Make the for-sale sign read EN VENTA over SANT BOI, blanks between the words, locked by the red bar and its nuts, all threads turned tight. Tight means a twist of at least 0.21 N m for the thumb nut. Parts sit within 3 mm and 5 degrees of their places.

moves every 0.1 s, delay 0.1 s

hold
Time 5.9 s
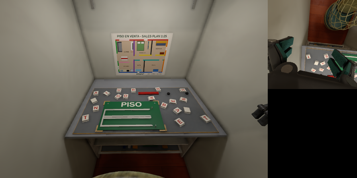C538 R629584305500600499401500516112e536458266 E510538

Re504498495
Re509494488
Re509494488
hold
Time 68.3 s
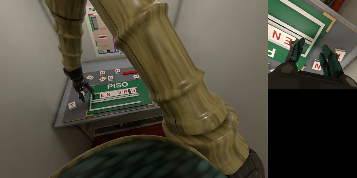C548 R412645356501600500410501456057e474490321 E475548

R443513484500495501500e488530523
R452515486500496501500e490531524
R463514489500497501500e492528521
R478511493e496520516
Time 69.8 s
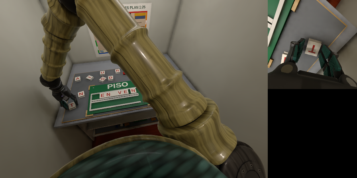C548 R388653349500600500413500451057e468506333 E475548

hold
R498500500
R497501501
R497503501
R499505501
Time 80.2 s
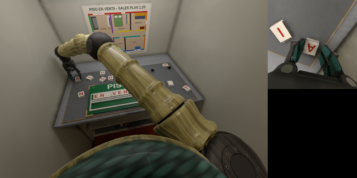C548 R372653419500600500408500461057e464553354 E475548

hold
R500499500
hold
R501500501
R502501503
R502503504
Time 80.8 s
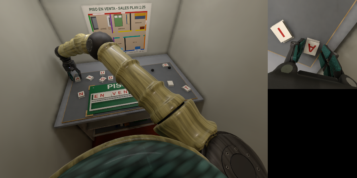C548 R372653420500600500408500461057e465553355 E475548

R500505502
R500506500
R500504499
R500502500500501500483
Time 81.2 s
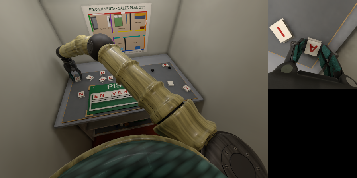C548 R373655420500600500408500461057e464555355 E475548

R500501500
hold
hold
hold
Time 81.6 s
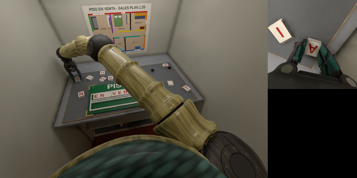C548 R373655420500600500408500462044e464555355 E475548

hold
R500497500
R500492500
R502484499
R505478498
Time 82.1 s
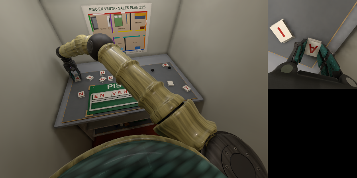C548 R373652420500600500408500462044e465552354 E475548

R514476497
R526479494500501500500
R541485491e534451508
R553492487500502500500e542450509
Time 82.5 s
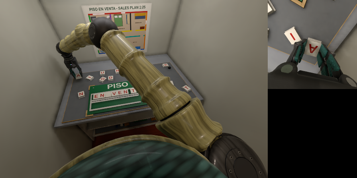C548 R383644418500600501407500462044e474535356 E475548

R561498486499502500500
R564500485499503499500
R565500485499503499500
R565499484499502499500
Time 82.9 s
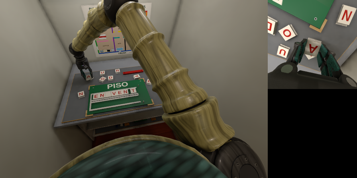C548 R410643412499600501406500466044e493515358 E475548

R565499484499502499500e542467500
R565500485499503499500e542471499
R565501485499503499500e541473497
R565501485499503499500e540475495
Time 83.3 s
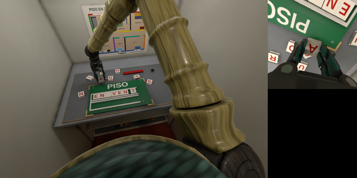C548 R437643405499600500405499469044e511501357 E475548

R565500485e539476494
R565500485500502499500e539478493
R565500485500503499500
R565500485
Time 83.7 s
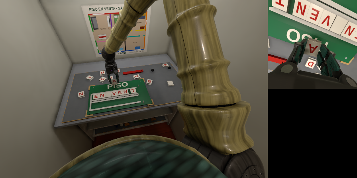C548 R465643398499600501404499472044e528491354 E475548

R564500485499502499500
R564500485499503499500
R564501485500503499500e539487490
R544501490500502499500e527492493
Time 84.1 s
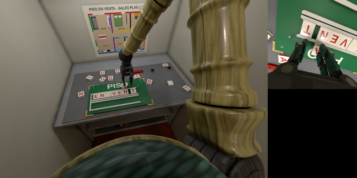C548 R492643392499600500403499476040e545484350 E475548

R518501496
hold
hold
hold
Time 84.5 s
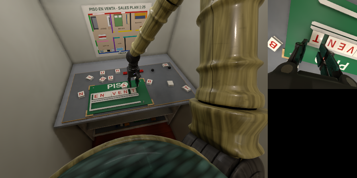C548 R497644391500600500403500476040e548484349 E475548

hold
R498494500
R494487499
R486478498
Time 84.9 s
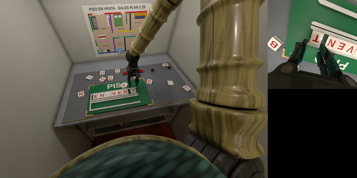C548 R496641391500600500403500476040e548482347 E475548

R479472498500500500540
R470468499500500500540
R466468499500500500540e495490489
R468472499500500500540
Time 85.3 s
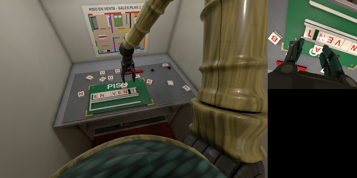C548 R484628390500600500403500477080e545477342 E475548

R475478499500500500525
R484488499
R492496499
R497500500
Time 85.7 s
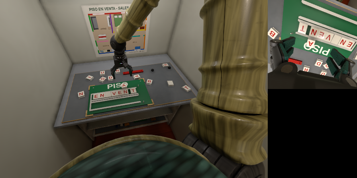C548 R477622390501600500403501477105e543476340 E475548

hold
hold
hold
R496499501
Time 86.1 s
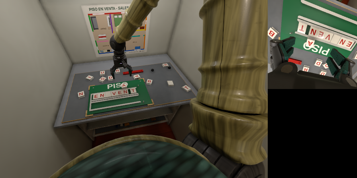C548 R477622390500600500403500477105e542476340 E475548

R491499502
R479500505
R466500507
R454500511
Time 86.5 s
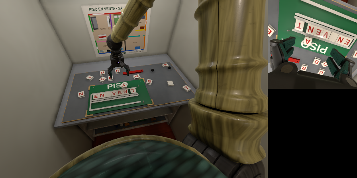C548 R468622392500600500403500477105e536478342 E475548

R448500512e468516512
R452500512500500501500e472516511
R461500509e475513507
R475499505e483508504
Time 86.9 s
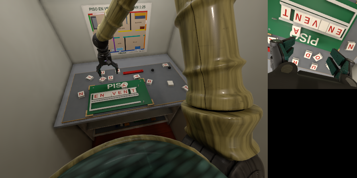C548 R448622396500600499403500477105e523484345 E475548

R487499503
R495500501
hold
hold
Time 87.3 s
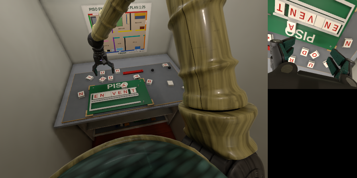C548 R445622397500600500403500477105e520485346 E475548

hold
R504501500
R509505499
R521511498
R534518497500499500460
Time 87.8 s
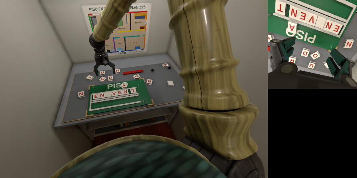C548 R449624397500600500403500477105e523485346 E475548

R547524497500499500460e525501507
R554527496500499500460e528502508
R551527497500499500464e524503507
R541524497e516504506
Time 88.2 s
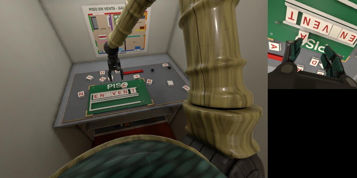C548 R470636396499600500403499475057e533485349 E475548

R525518497e508505505
R512512499500500499500
R504506499
hold
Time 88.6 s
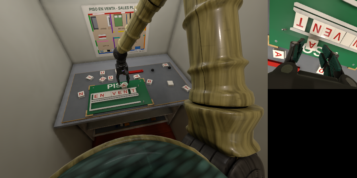C548 R477641395499600500403499475057e536487351 E475548

hold
hold
R499508502497500499496
R499516505495500498500
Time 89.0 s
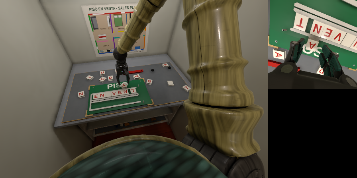C548 R477642396500600499403500475055e536488353 E475548

R498516506494500498500
R498511504494500498500
R499508501496500498500
R500507499498500499500
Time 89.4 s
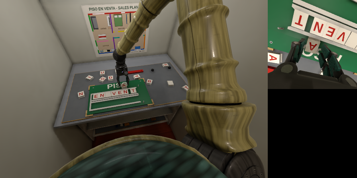C548 R477648397504599490403501475053e535495359 E475548

R499504500499500500500
R500501500
hold
hold
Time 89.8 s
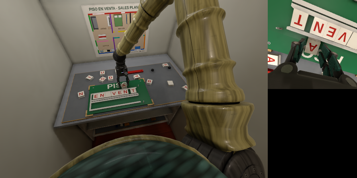C548 R477649397504599489403501475053e535496359 E475548

hold
hold
R500501500
R500504499
R500505499
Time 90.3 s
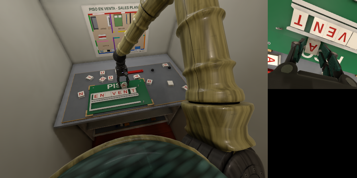C548 R477650397504599489403501475053e535497360 E475548

R500506499
R500505499
R500505499
R500504499
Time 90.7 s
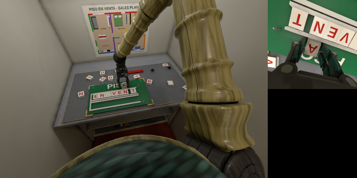C548 R477652397504599490403501475053e534498360 E475548

hold
hold
R500500500500501500486
hold
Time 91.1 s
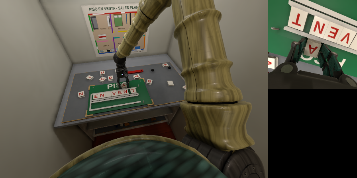C548 R477653397504599489403501475053e533498361 E475548

R500499500
R500494500
R500489499e507495497
R502483499501500500500
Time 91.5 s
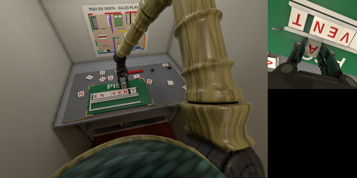C548 R477651397504599489403501475043e535497360 E475548

R506480498502500501500
R515483496504500501500
R527489493505501501500
R538495490505501502500
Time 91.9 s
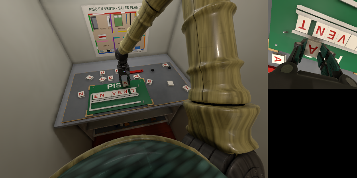C548 R484644395502600495403501476043e540489354 E475548

R546498487505501502500
R550501486e526485486
R549502486502501499500e527489489
R541503489501502499500e522493492
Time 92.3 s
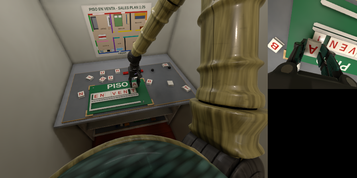C548 R504644390500600500403500477043e552483348 E475548

R532503491e515495494
R519503495e508498497
R509502497e503500500
R503501499
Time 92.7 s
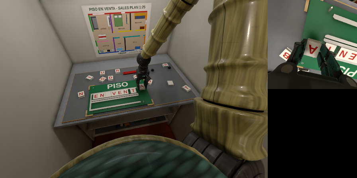C548 R514646387500600500402500478043e556482347 E475548

hold
hold
hold
R499506500
R499513499
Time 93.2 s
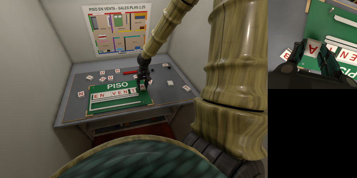C548 R514646387500600500402500478043e556482347 E475548

R498516499
R498515500
R498511500
R497508499
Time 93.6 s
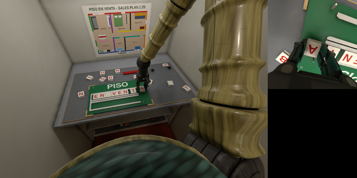C548 R513653387500600500402500478043e551486351 E475548

R494504498
R491501497
R487501497
R485501497
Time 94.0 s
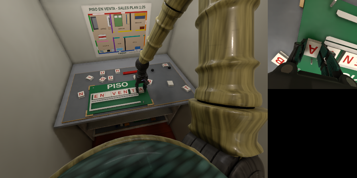C548 R511654386500600500402500479044e547486352 E475548

R485500497
R487500497
R491500497
R495499498500500500510
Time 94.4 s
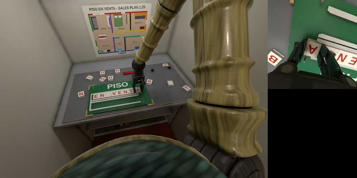C548 R505654385500600500402500478043e543486351 E475548

R498499499500500500507
hold
hold
R500499500500500501500
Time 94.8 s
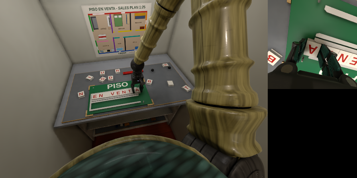C548 R504654385500600500402500479051e542486351 E475548

R500498500499500505500
R500496500498500509500
R501496500497500511500
R499497499498500510500
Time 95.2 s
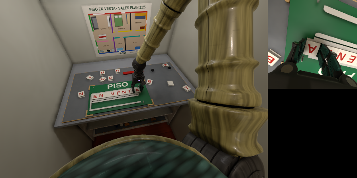C548 R504653385492600498403491479051e557489353 E475548

R494499498499500507500
R489499497499500503500
R488499497
R491500498
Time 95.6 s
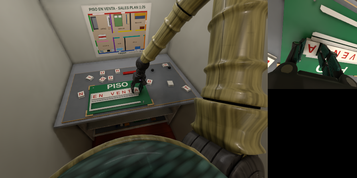C548 R501652384483599496404483479051e563491354 E475548

R494500499
R497500499
R498500499
hold
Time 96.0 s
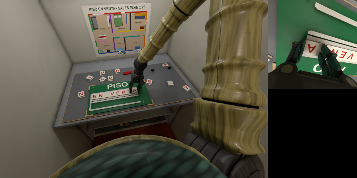C548 R499652384483599496404483479051e561491354 E475548

hold
hold
hold
Re491496497
Re482492495
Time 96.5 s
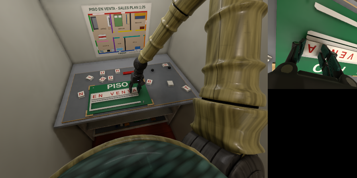C548 R499652384483599496404483479051e559490354 E475548

Re480492495
Re481493496
Re481493495
Re483494495
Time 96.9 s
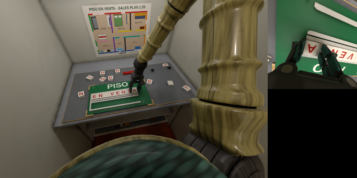C548 R499652384483599496404483479051e551487352 E475548

Re490497497
hold
hold
hold
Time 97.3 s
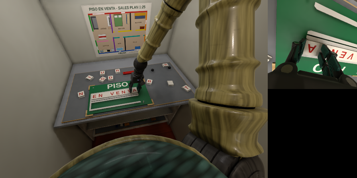C548 R499652384483599496404483479051e548486351 E475548

R500495500
R500489500
R502484502501499499500
R506482506501497497506
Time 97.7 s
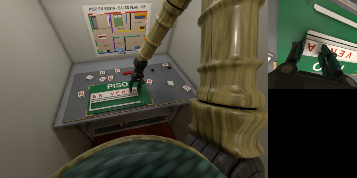C548 R499648384484599497404484478051e550483349 E475548

R514486515501492494500
R522492525502487492500
R532497536503482491500
R540499544503478492500
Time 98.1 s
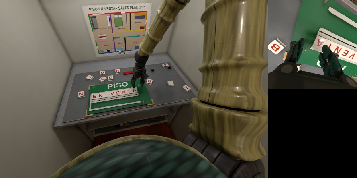C548 R509644394495600498408494461057e550482347 E475548

R544499549503476495500
R545500550502476498500
R546500550501476499500
R545500550500475499500
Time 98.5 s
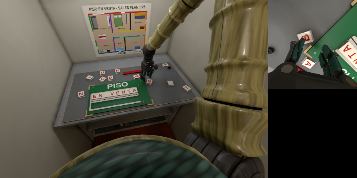C548 R528644416499600500428499431057e568491353 E475548

R544500550500475500500
R544500550501475500500
R544500550501475500500
R543500550501475500500e538537510
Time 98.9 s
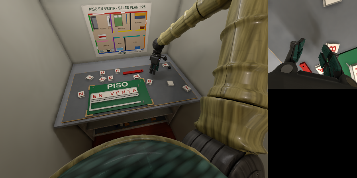C548 R547644437500600499458499409057e589505358 E475548

R543502550501475500500e533540511
R544505550501476500500e526541512
R542509549501476500500
R540512547501477500500
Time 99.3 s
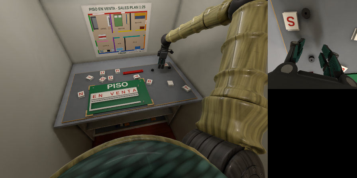C548 R566646459500600499493499400057e600523363 E475548

R533514540501480500500
R525514531501485500500
R515511519501491500500
R506507509501495500500
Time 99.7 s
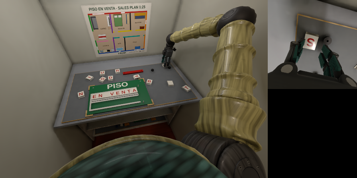C548 R579652472500600499516499401057e600537369 E475548

R500502503
hold
hold
hold
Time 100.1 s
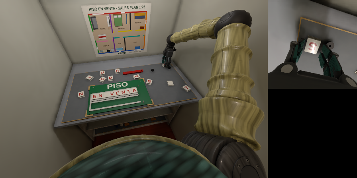C548 R579653474500600499518500402057e600538369 E475548

hold
hold
R498499499
hold
